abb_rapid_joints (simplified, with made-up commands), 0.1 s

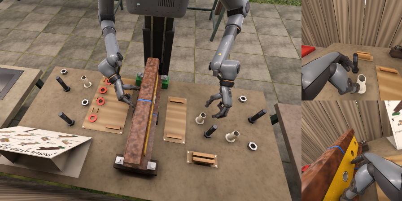R joints -19 20 -24 117 47 -37 35, 435 -49 113, 0 87 -50, 99 -6 -11, 67, tips 17 -10 123, 29 103 125, 6 44 75, -13 40 67. L joints -31 46 -12 116 10 -27 79, 442 339 101, 31 -47 -83, -84 -54 -1, 48, tips 17 -14 124, 26 -79 125, 6 -79 124, -13 -40 66. Torso joints 774. Base. Camera 840 87 795, -51 -8 -86, -15 99 0
T_ROB_R: MoveAbsJ [-19.0,20.1,-24.0,117.0,46.5,-36.8,35.0], v10, fine, tool0;
T_ROB_R: g_MoveTo 67.1;
T_ROB_R: Set_thumb [17.0,-10.4,122.6];
T_ROB_R: Set_index [28.7,102.8,124.6];
T_ROB_R: Set_middle [5.6,43.5,74.8];
T_ROB_R: Set_ring [-13.1,40.1,67.2];
T_ROB_L: MoveAbsJ [-30.6,45.7,-11.6,116.5,10.4,-27.5,79.3], v10, fine, tool0;
T_ROB_L: g_MoveTo 48.4;
T_ROB_L: Set_thumb [17.2,-14.2,123.6];
T_ROB_L: Set_index [26.5,-78.9,124.7];
T_ROB_L: Set_middle [5.6,-79.2,124.3];
T_ROB_L: Set_ring [-13.1,-40.3,66.4];
Set_torso [773.7];
Set_base [0.0,0.0,0.0];

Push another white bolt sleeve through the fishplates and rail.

T_ROB_R: Set_thumb [16.2,-10.7,122.2];
T_ROB_R: Set_index [28.9,103.6,124.0];
T_ROB_R: Set_middle [5.6,43.6,74.2];
T_ROB_R: Set_ring [-13.0,39.5,67.6];
T_ROB_L: MoveAbsJ [-30.5,45.5,-11.7,116.4,10.3,-27.5,79.3], v10, fine, tool0;
T_ROB_L: g_MoveTo 47.5;
T_ROB_L: Set_thumb [17.1,-15.8,123.6];
T_ROB_L: Set_index [26.5,-77.3,124.7];
T_ROB_L: Set_middle [5.6,-79.2,124.1];
T_ROB_L: Set_ring [-13.1,-40.4,66.3];
